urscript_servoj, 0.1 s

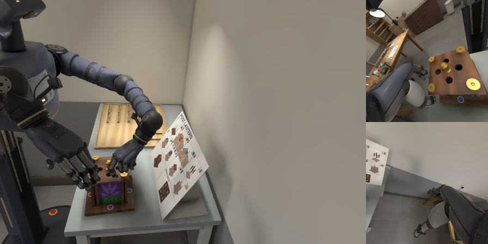R joints 94 95 -62 126 82 -90 45, 400 -421 417, 0 0 -100, 97 -26 0, 96, tips 15 -12 123, 21 106 124, 4 106 125, -13 107 122, -28 104 102. L joints 77 -6 -85 57 112 -83 -82, 455 -150 188, -1 0 -100, 79 62 0, 51, tips 15 -14 124, 24 -80 126, 6 -80 125, -10 -40 66, -21 -40 59. Torso joints 764. Base. Camera 614 -836 817, 5 87 -50, 99 1 11
servoj([1.6434, 1.6557, -1.0857, 2.2043, 1.4335, -1.5687, 0.7780]) # right
rq_move(0) # right
set_thumb([0.015, -0.012, 0.123]) # right
set_index([0.021, 0.106, 0.124]) # right
set_middle([0.004, 0.106, 0.125]) # right
set_ring([-0.013, 0.107, 0.122]) # right
set_little([-0.028, 0.104, 0.102]) # right
servoj([1.3488, -0.1082, -1.4755, 0.9974, 1.9617, -1.4435, -1.4249]) # left
rq_move(120) # left
set_thumb([0.015, -0.014, 0.124]) # left
set_index([0.024, -0.080, 0.126]) # left
set_middle([0.006, -0.080, 0.125]) # left
set_ring([-0.010, -0.040, 0.066]) # left
set_little([-0.021, -0.040, 0.059]) # left
set_torso([0.764])
set_base([0.000, 0.000, 0.0000])

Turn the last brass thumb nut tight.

servoj([1.6445, 1.6534, -1.0838, 2.2046, 1.4339, -1.5727, 0.7797]) # right
servoj([1.4115, -0.0531, -1.4484, 1.1157, 2.0017, -1.4628, -1.3379]) # left
rq_move(68) # left
set_thumb([0.015, -0.004, 0.124]) # left
set_index([0.024, -0.090, 0.126]) # left
set_middle([0.006, -0.090, 0.125]) # left
set_ring([-0.010, -0.040, 0.065]) # left
set_little([-0.021, -0.039, 0.059]) # left
set_base([0.000, 0.000, -0.0001])
